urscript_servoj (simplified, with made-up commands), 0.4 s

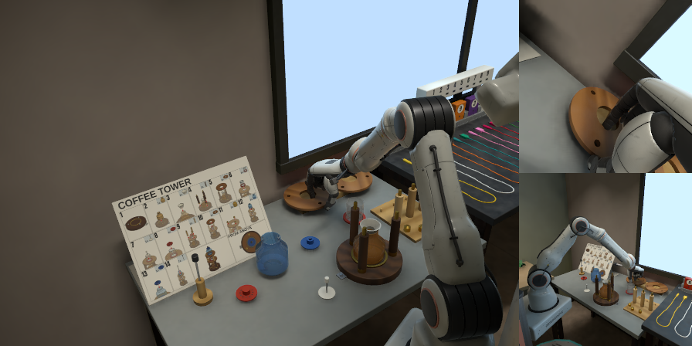R joints 42 35 98 68 27 -104, 647 -388 41, 14 -3 -99, 98 -17 14, 30, tips 22 32 176, 21 103 178, 9 64 90, -14 60 80, -31 59 72. Torso joints 396. Base. Camera -84 663 935, 59 -62 -52, -75 -66 -7
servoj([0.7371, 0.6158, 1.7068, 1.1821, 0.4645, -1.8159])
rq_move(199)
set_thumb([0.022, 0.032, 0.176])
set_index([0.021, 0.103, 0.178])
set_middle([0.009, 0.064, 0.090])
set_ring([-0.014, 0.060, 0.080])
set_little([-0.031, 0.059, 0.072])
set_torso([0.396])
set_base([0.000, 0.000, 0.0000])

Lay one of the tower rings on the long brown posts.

servoj([0.7528, 0.5185, 1.7216, 0.9832, 0.5340, -1.6674])
rq_move(227)
set_thumb([0.023, 0.049, 0.173])
set_index([0.023, 0.085, 0.174])
set_middle([0.009, 0.064, 0.089])
set_ring([-0.015, 0.062, 0.079])
set_little([-0.030, 0.059, 0.072])
